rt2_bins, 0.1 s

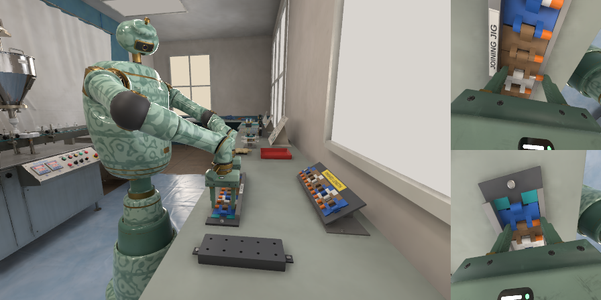R 452 -255 27, 0 0 -100, -100 0 0, 56. L 445 -66 27, 0 1 -100, -100 0 0, 70. Base. Camera 555 -914 365, -14 97 -21, 99 14 -2

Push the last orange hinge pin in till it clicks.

0 128 128 128 128 128 128 146 129 128 128 128 128 128 109 128 128 128
